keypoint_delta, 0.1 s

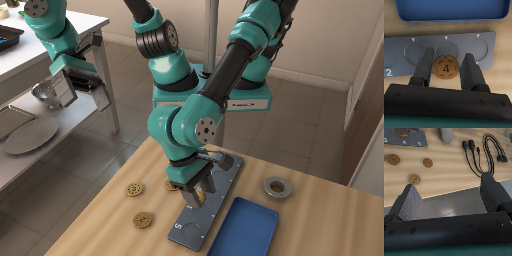R -235 388 568, 45 49 -75, -45 -60 -66, 94. L 23 570 449, 34 91 -25, -62 1 -78, 44. Camera 637, 0 63 77, 100 0 0

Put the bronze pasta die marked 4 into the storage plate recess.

R500500500 L510517491506500508494500492
